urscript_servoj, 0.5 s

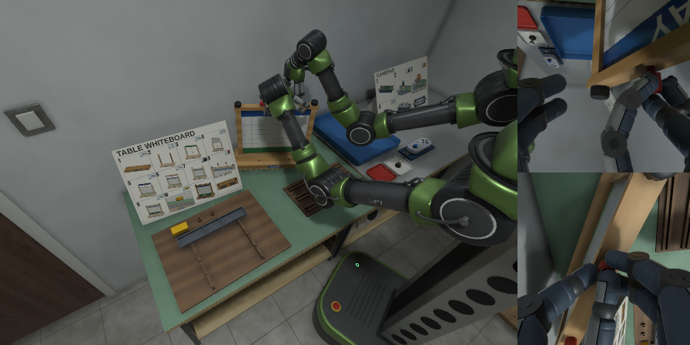R joints -12 51 92 -21 -108 -159, 680 -129 318, -2 2 -100, -93 36 3, 5, tips 0 -12 145, 12 10 147, -12 10 146. L joints -14 45 88 43 -83 -154, 639 -108 329, -26 -73 -63, 93 -37 5, 66, tips 0 43 146, 12 -40 147, -12 -40 147. Torso joints 539. Base. Camera 233 686 874, 41 -55 -73, -80 -61 1
servoj([-0.2075, 0.8849, 1.6138, -0.3621, -1.8888, -2.7807]) # right
rq_move(244) # right
set_thumb([0.000, -0.012, 0.145]) # right
set_index([0.012, 0.010, 0.147]) # right
set_middle([-0.012, 0.010, 0.146]) # right
servoj([-0.2495, 0.7819, 1.5406, 0.7447, -1.4561, -2.6844]) # left
rq_move(122) # left
set_thumb([0.000, 0.043, 0.146]) # left
set_index([0.012, -0.040, 0.147]) # left
set_middle([-0.012, -0.040, 0.147]) # left
set_torso([0.539])
set_base([0.000, 0.000, 0.0000])

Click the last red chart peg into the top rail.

servoj([-0.2117, 0.8865, 1.6099, -0.3668, -1.8877, -2.7802]) # right
rq_move(255) # right
set_thumb([0.000, -0.004, 0.142]) # right
set_index([0.012, 0.003, 0.144]) # right
set_middle([-0.012, 0.003, 0.144]) # right
servoj([-0.2492, 0.7873, 1.5088, 0.7302, -1.4764, -2.6797]) # left
rq_move(156) # left
set_thumb([0.000, 0.037, 0.146]) # left
set_index([0.012, -0.041, 0.147]) # left
set_base([0.000, 0.000, -0.0002])
